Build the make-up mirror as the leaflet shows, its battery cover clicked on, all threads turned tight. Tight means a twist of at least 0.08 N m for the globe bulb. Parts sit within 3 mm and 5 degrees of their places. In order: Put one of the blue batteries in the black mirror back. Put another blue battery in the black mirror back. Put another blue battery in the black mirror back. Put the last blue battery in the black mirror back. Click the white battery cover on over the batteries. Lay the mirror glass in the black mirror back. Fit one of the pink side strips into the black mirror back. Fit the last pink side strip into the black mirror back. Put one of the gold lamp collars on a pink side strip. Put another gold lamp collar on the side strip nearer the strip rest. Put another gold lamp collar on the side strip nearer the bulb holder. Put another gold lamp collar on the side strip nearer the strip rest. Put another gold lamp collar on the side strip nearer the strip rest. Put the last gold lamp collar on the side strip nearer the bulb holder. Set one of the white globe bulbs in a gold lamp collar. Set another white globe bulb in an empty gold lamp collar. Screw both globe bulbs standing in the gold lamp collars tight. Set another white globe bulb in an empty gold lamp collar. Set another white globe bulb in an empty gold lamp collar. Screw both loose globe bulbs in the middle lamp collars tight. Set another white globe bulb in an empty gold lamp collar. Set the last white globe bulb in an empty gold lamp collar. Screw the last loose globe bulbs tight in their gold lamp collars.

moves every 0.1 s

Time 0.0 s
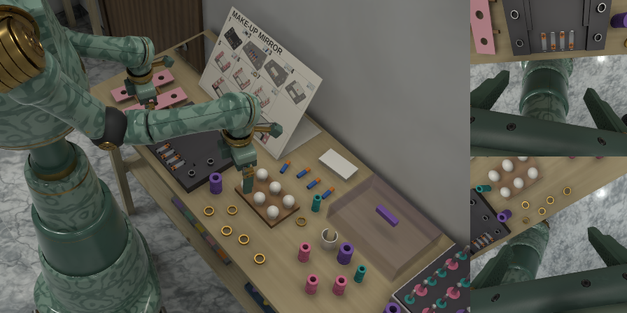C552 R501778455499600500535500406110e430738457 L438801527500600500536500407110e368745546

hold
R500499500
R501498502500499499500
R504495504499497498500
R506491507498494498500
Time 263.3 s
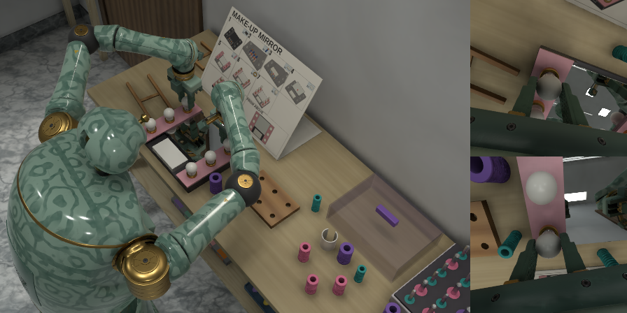C552 R495842527500600500439500579034e504797457 L461841570500600500562501422034e389781578

R500501499501562500500 L499501500499563500500
R500501499500562500500 L499501500499563500500
R500501499500563500500 L500501500499563500500
R500501499500562500500 L500501500499563500500
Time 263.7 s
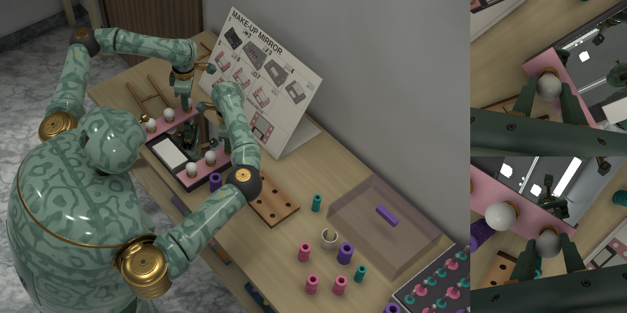C552 R495842527500600500523500597034e505791456 L461841571499600501478500402034e389785579

R500502499500562500500 L500501500499563500500
R500502499500563500500 L500501500499564500500
R500502498500562500500 L500501500499563500500
R500502498500563499500e495481500 L500501499499563500500
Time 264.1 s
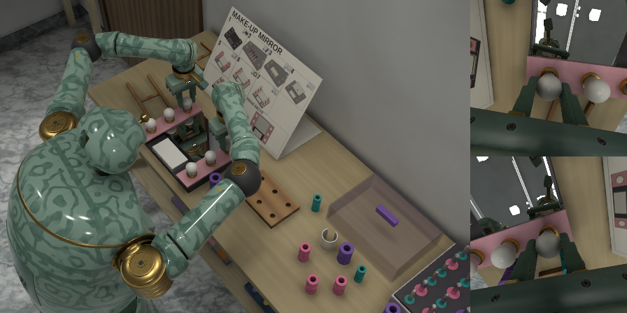C552 R495842527500600500590500543034e504784455 L461841571500600500410500457034e389790579

R500502498500562499500 L500501499499562500500
R500502499500563500500 L500501499499563500500
R500501498500563500500 L500501499499564500500
R500501499500563500500e497494501 L500501499500564500500
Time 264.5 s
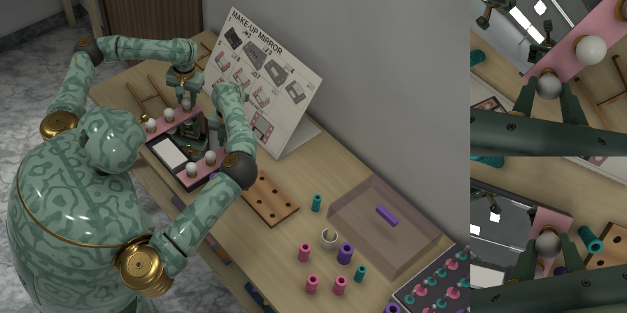C552 R495842527500600500590500457034e501777456 L462841571500600500410500543034e390795579

R500501499500562499500e499499501 L499501499500563500500
R500501499500563499500e500501500 L499501499500563500500
R500501499500563499500e500500499 L499501499499563500500
R500501499500562500500e501503500 L499501499499563500500
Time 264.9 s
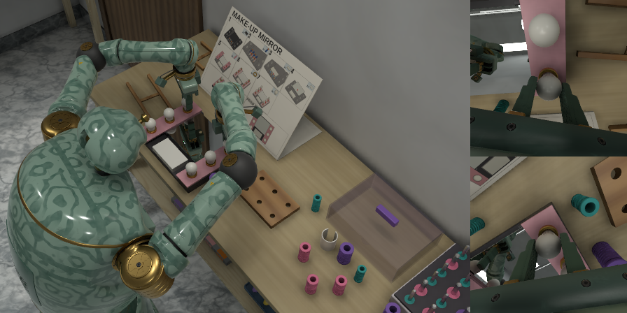C552 R495842527500600500522500402034e501777456 L462841571500600500477500597034e391800579

R500501499500559500500 L499501499499560500500
R500501499500538500500 L499501499500539500500
hold
hold
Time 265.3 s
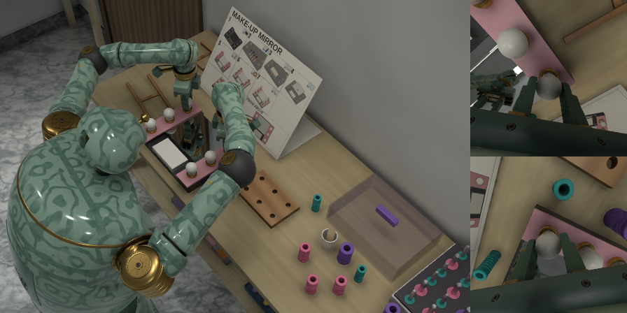C552 R495842527500600500477500403034e500776456 L462841570500600500522500598034e391803579

hold
R500501498500499499510 L499500500500500501510
hold
L499500499500500500500
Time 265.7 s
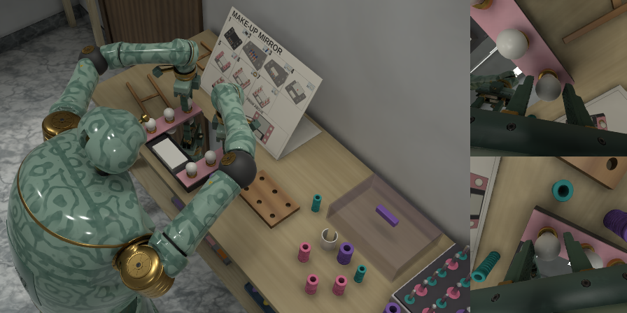C552 R495843527500600500477500403044e500776456 L462842570499600500522500598044e392803579

hold
R499499500499486500500 L499499500500487500500
R500499500499463500500 L499499500500463500500
R500500500500445501500 L499500500500445500500
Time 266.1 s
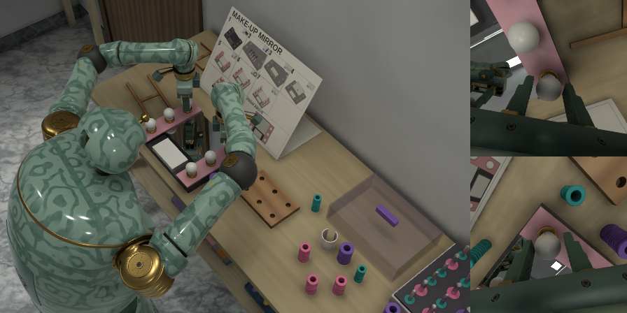C552 R495843527500600500511500401044e501778456 L461842570500600500489500599044e391802579

R500500500500438501500 L499500500501438500500
R500500500500437500500 L499499500501437500500
R500499500500437500500 L499499499501437500500
R499499499500437500500 L500500499500437500500e498485500
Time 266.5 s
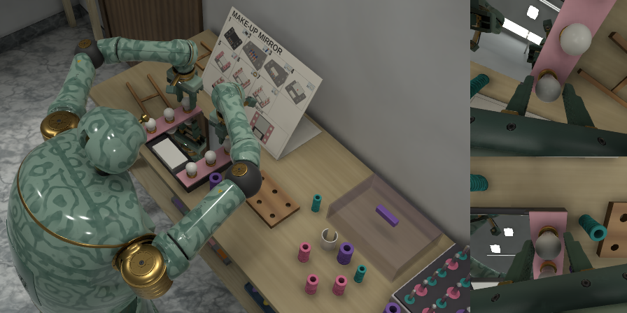C552 R495843527500600500584500446044e504785455 L461842570500600500415500553044e390797580

R499500499499437500500 L500500500500437500500
R499500500499437499500 L500499500500437500500
R499500500500438500500 L499499500501438500500
R499500500500438500500 L499499499501438501500
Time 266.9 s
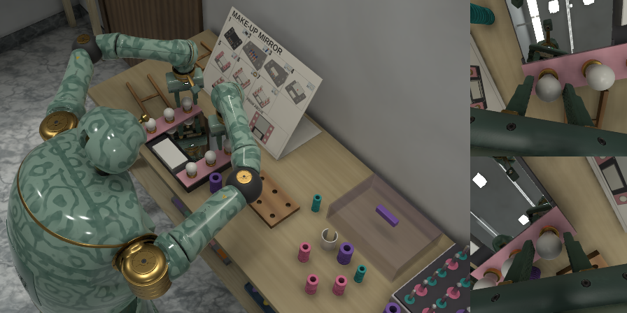C552 R495843527500600500598500522044e505793456 L461842570500600500402500478044e389792579

R500499499500437500500 L500499499500437501500
R500499500500437500500 L500499500500437500500
R499499500500437500500 L500499500501437500500
R499500500500438499500 L499499499501438500500
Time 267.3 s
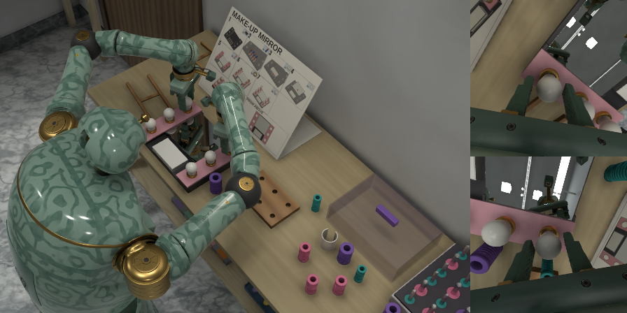C552 R495843527500600500533500594044e504799456 L461842570500600500467500406044e389787579

R499500500500438499500 L500500499500438500500
R500500499499438500500 L500500500500438500500e499487498
R500499500499437500500 L500499500500437500500
R499499500500437500500 L499499499500437500500
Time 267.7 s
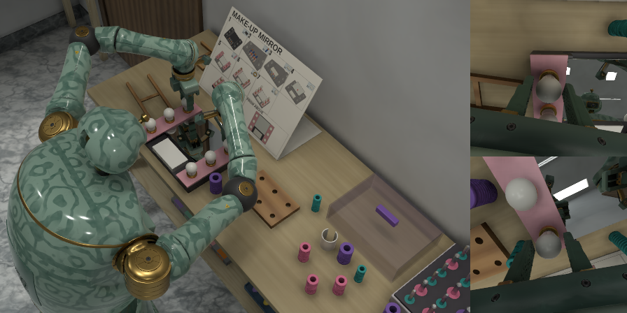C552 R495843527500600499447500585044e502805458 L461842570500600500553500415044e389782578

R499500499500437500500e498508501 L499499499500437500500
R500500499500438500500e501501499 L499499499500438501500
R500499500500437500500e501498499 L500499499500437501500
R500499500500437500500e499501500 L500499499501437500500
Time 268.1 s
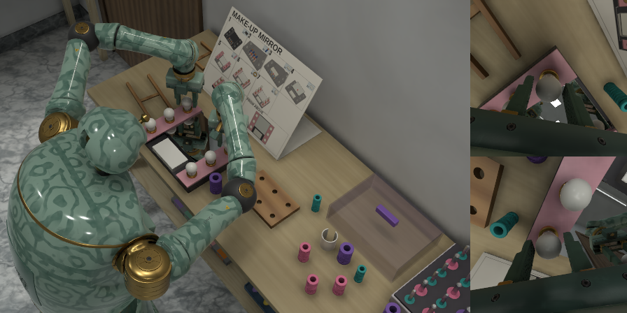C552 R495843527500600500401500512044e502807458 L461842570499600500599501488044e390777577

R499499499500437500500e499502500 L500499500501437500500
R499499499500451500500 L499499500500451500500
R500499500500475500500 L499499500500475500500
R500500500500493500487 L499500500500493500487
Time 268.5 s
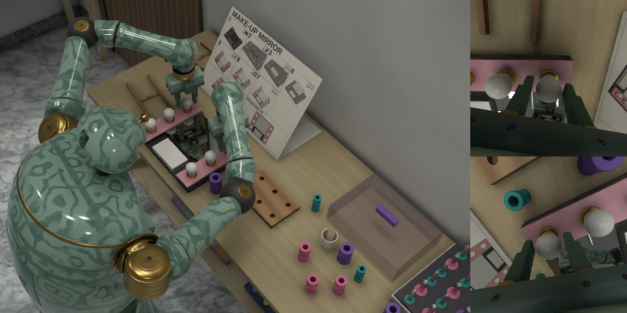C552 R495843527500600500410500457042e501808458 L461842570500600500590500543042e390773576

hold
L500500499
hold
R499500499500513500500 L500500499500514500500
R499500499500537500500 L500500499500537500500
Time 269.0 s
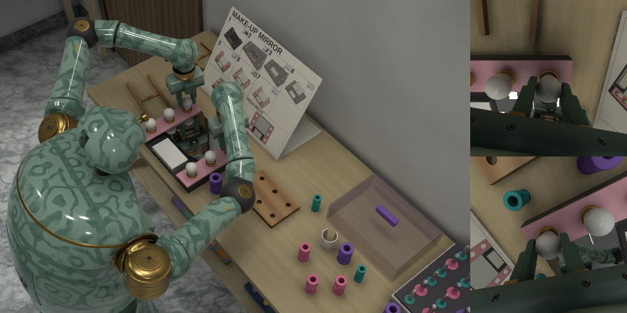C552 R495843527500600500407500463034e501808458 L461842571499600500593501537034e390774576

R499500499500555500500 L499500499500555499500
R499500499500562500500 L499500499500562499500
R499500499500563500500 L499500499499563500500e500511503
R499500499500563500500 L500500499499563500500
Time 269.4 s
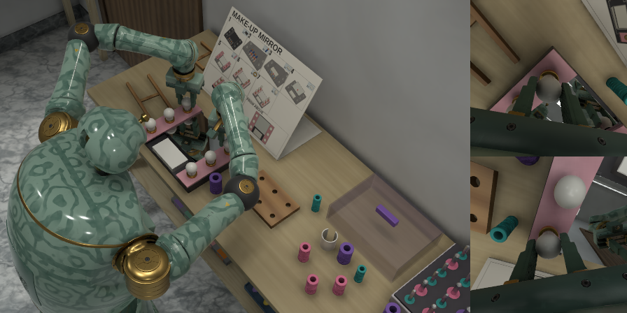C552 R495843527500600500410500544034e503802457 L461842571500600500590500457034e390779577

R500500499500562500500 L499500499499563500500
R499500499500562500500 L499500499500563500500
R499501499500562499500 L499500499499563500500
R499501499500562499500 L499500499499562500500
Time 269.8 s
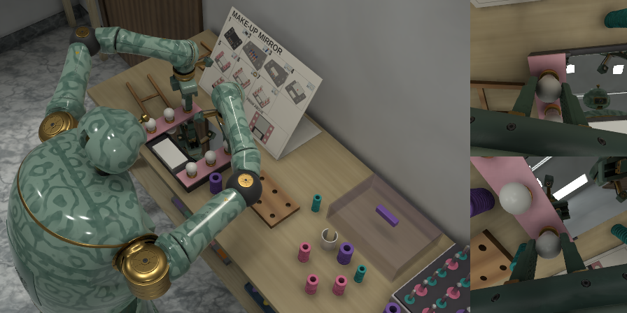C552 R495843527500600500468500595034e505795456 L461842570499600501532501405034e389784578

R499501499500562500500 L499500499499562500500
R499501499500563500500 L499500499499563500500
R499501499500563500500 L499500500499563500500e500508501
R499501499500562500500 L499500500499562500500
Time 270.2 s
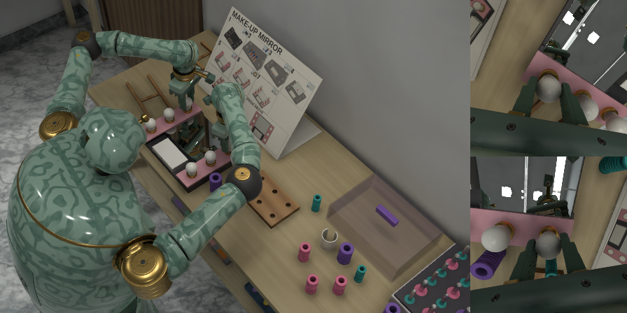C552 R495843527500600500562500578034e504789456 L461842570500600500438500422034e389788579

R500501499500563500500 L499500500499563500500
R500501499500563500500e496481499 L499500500499563500500
R500501499500562499500 L499500500500562500500
R500501499500562499500 L499500500500562500500
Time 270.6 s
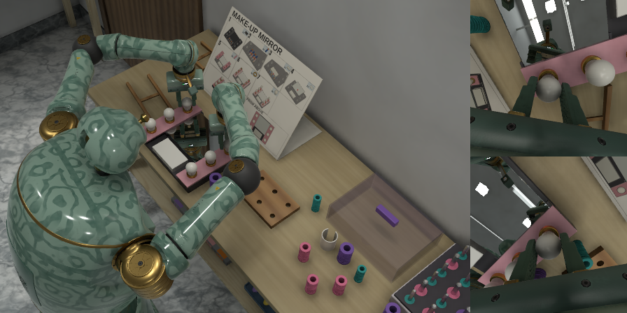C552 R495843527500600500600500500034e503781456 L461842570500600500400500500034e390793579

R500501499500562500500 L499500500500563500500
R500501499500563500500e495490502 L499500500499563500500
R500501499500563499500e498497501 L499500500499563500500
R500501499500562499500e500501501 L499500500499562500500
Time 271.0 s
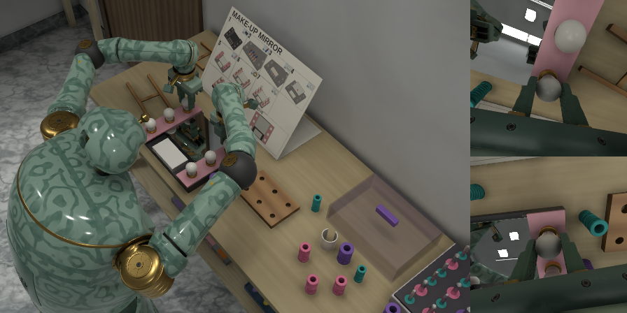C552 R495843527500600500562500421034e501777456 L461842570499600500438499578034e390798579

R500501499500562500500e501502500 L500500500499562499500
R500501499500563500500e499498500 L500500500499563499500
R500501499500550499500 L500500500500550499500
R500501499500525499500 L499500500500525500500
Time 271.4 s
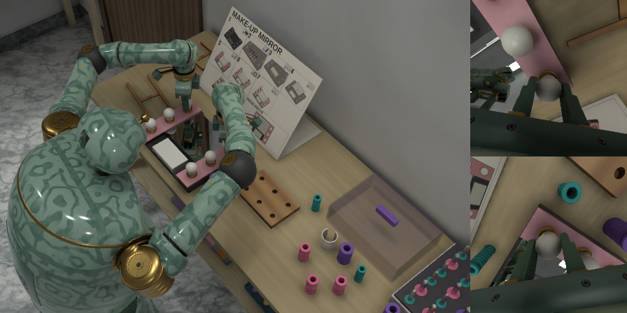C552 R495843527500600500484500401034e500776456 L461842570500600500516500599034e391803579

hold
hold
R500501499500499500510 L499500499500500500510
hold
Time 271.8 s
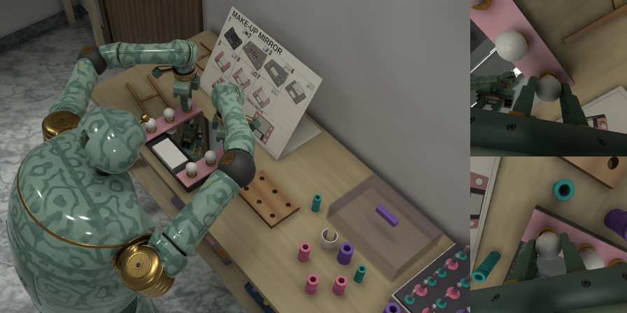C552 R495843527500600500477500403034e500776456 L461842570500600500522500598034e391803579

R500500499
L500499500
R500498499500496500500 L500499500500495500500
R500499500500475500500 L500499500500475500500
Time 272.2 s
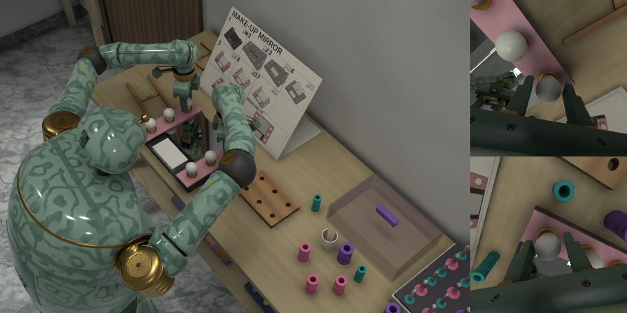C552 R495843527500600500479500402044e500776456 L461842570500600500520500598044e391803579

R499500500500452500500 L500499499500452500500
R499500500499440500500 L500499499500440500500
R499499499499438500500 L499499499501438500500
R500499499500437500500 L499499500501437500500
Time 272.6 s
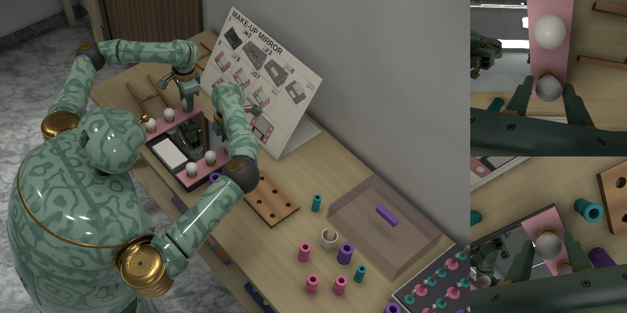C552 R495843527500600500553500415044e503782456 L461842570500600500447500585044e390799580

R499500500500437500500 L500500500500437500500
R500500500500438500500 L500500500500438500500
R499500500499437500500 L499499500500438501500
R499499499499438500500 L499499499501438501500e499484499
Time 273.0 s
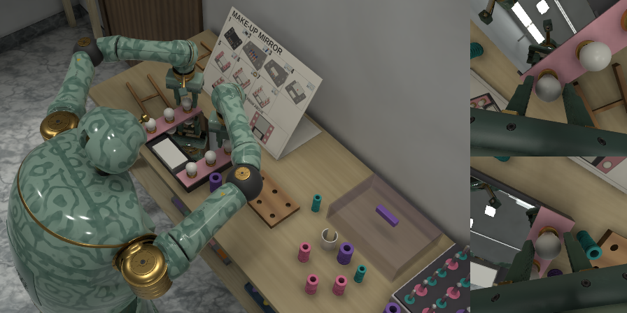C552 R495843527500600500599500489044e505790456 L461842571500600500401500512044e389794580

R499499500500438500500 L500499499501437500500
R500499500500437500500 L500499499501437500500
R500500500500437500500 L500500499500437500500
R499500500500438500500 L500499499500438500500
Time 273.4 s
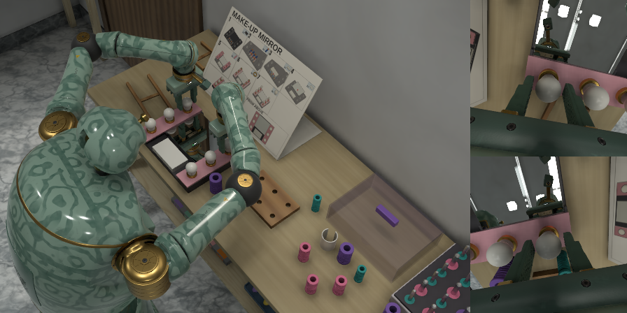C552 R495843527500600500571500570044e504797456 L461843570500600500429500430044e389789579

R499500499500437500500 L499499499500437500500
R499499499500438499500 L499499499500438500500
R499499500500437499500 L500499500500437500500
R500499500500437500500 L500499500501437501500
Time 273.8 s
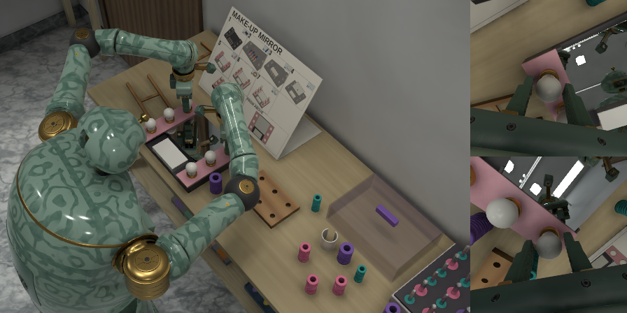C552 R495843527500600500490500599044e503803457 L461842570500600500510500401044e389785579

R500500500499437500500 L500499500501437501500
R499500500500438500500 L500499499500438500500e501485497
R499499500500437499500e498508502 L499499499500438500500
R500499499500438499500e501500500 L499499499500438500500
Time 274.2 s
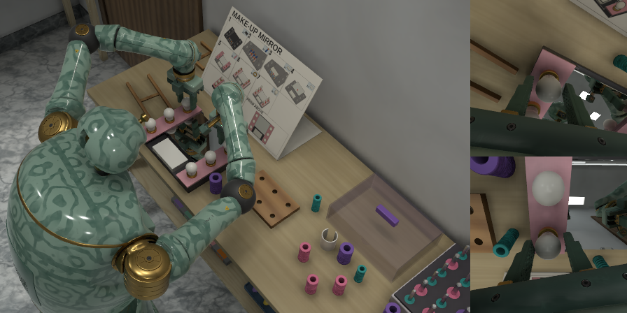C552 R495844527499600500422500563044e501808458 L461842570500600500578500437044e390779577

R500499499500438500500e501498499 L500500500501437500500
R499499499500438500500e500500500 L500499500501437500500
R499500499499442500500e500501500 L499499499500442500500
R500500500499462500500 L499499499500463500500
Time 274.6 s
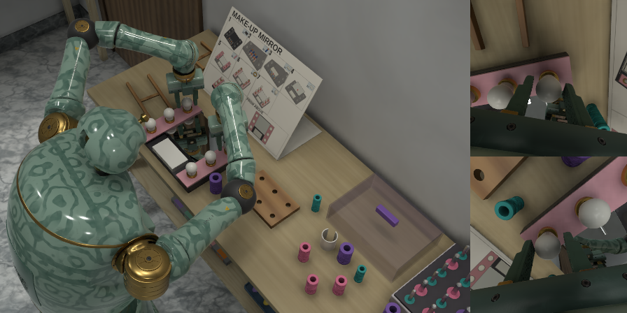C552 R495844527500600500405500470044e501808458 L461842570500600500595500531044e390774576

R500499500500485500487 L499499500500486500487
hold
hold
hold
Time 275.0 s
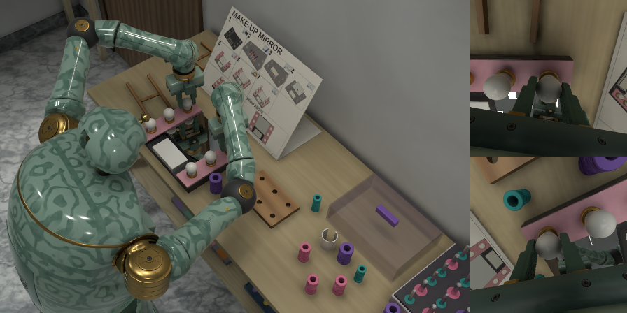C552 R495843527500600500410500457034e501808458 L461842570500600500590501543034e390773576

R500500499500504500500 L500500499500504500500
R500500499500525500500 L500500499500525500500
R499500499500548500500 L500500499500548500500
R499500499500560500500 L500500500500560499500
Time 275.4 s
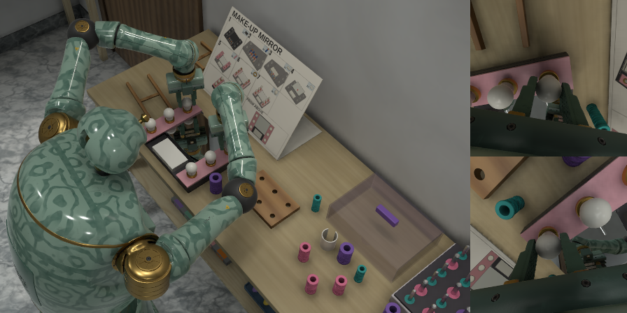C552 R495843527500600500401500489034e502806458 L461842570499600500599501511034e390775576

R499500499500563500500 L500500500499563499500
R499500499500562500500 L500500499499563500500
R499500499500562500500 L500500499500562499500
R500500499500563500500 L500500499500563499500
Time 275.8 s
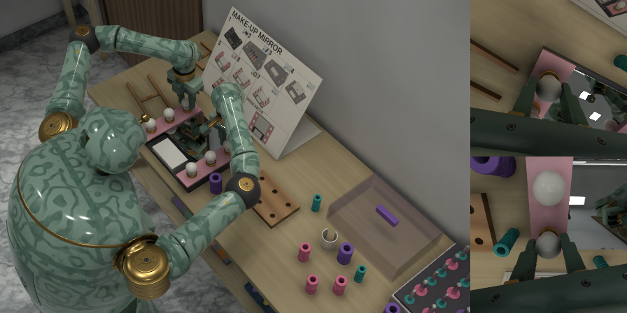C552 R495843527500600500429500571034e504799456 L461842570499600500571501429034e389781578

R500500499500563500500 L499500499499563500500e499510502
R500500499500563499500 L499500500499563500500
R500500499500562499500 L499500500499562500500
R500500499500562499500 L499500500499562500500
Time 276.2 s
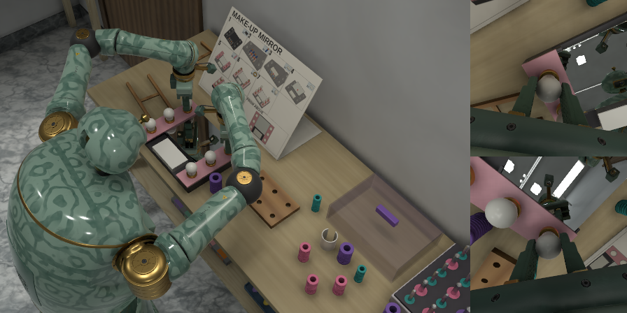C552 R495844527500600500501500600034e505792456 L461843570500600500499500400034e389786579

R500501499500562500500 L500500499499562500500
R500501499500563500500 L500500500499563500500
R500501499500563499500e497482498 L499500500499563500500
R500501499500562499500 L499500500500562500500
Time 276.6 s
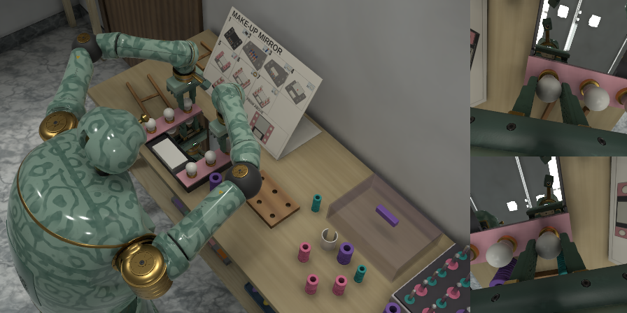C552 R495844527500600500585500553034e504786456 L461843570499600500415499447034e389791579

R500501499500563499500 L499500500500563500500
R500501499500563499500 L499500500499563500500e501508500
R500501499500562499500 L500500500499562500500
R500501499500562499500 L500500500500562499500
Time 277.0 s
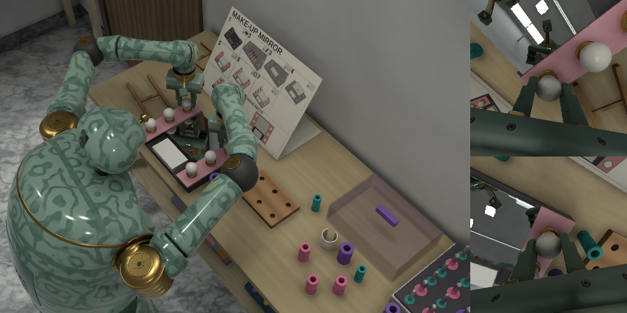C552 R495844527500600500594500466034e501779456 L461843570499600500406499533034e390795579

R500501499500562499500e497493500 L500500500500563499500
R500501499500562499500e500499499 L499500500499563500500
R500501499500563500500e501501499 L499500500499563500500
R500501499500562500500e501501498 L500500500499562499500
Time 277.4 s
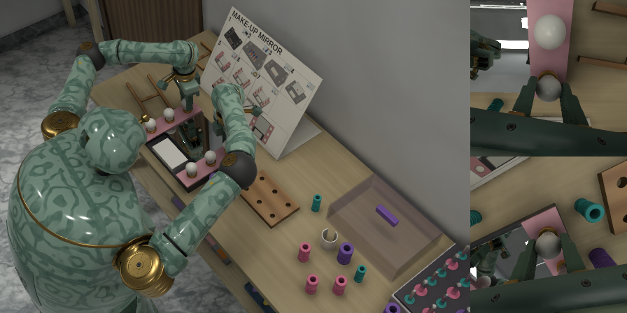C552 R495844527500600500533500406034e501777456 L461843570499600500467500594034e390800579

R500501499500558499500 L500500500499558499500
R501501499500537499500 L500500500500537500500
R500501499500515499500 L499499500500515500500
R500500499500503500500
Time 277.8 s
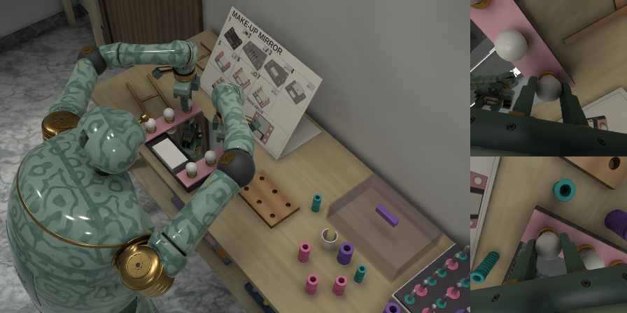C552 R495844527500600500478500403034e500776456 L461843570500600500522500598034e391803579

hold
L499499500500500500500
hold
hold
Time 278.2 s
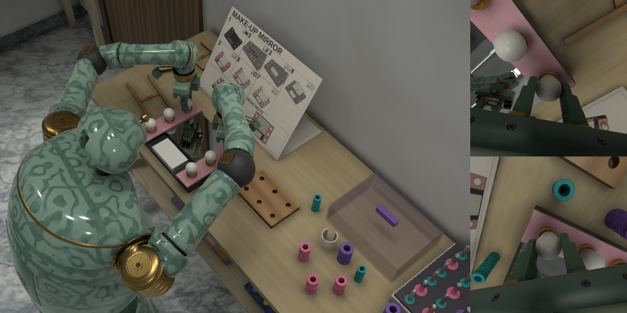C552 R495844527500600500477500403034e500776456 L461843570500600500523500597034e391803579

R501500499500499500510 L500499500500499500510
hold
hold
R499500499 L499500499
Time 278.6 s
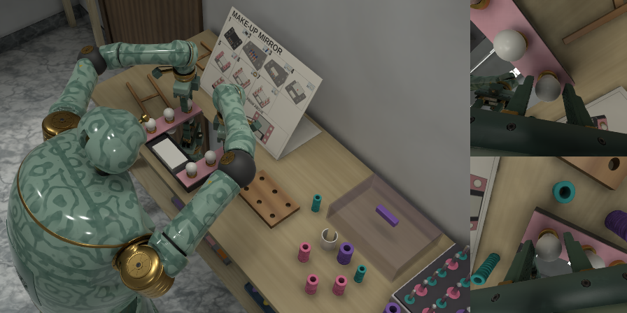C552 R495844527500600500477500403044e500776456 L461843571500600500522500598044e391803579

R498499499500495499500 L499500499500496500500
R499499499500475500500 L499499499500477500500
R499499500500452500500 L500499499500457500500
R500500500500440500500 L500499499500446500500
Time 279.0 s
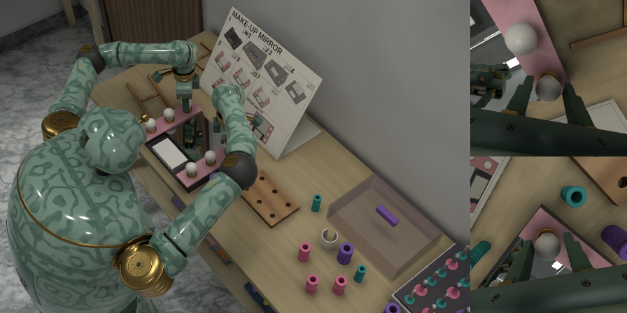C552 R495844527500600500511500401044e502778456 L461843570500600500492500600044e390801579

R499500500500437500500 L500499500501443500500
R500499500499438500500 L499499500501443500500
R500499500499438500500 L500500499500443500500
R499500500500437500500 L500500499500443500500
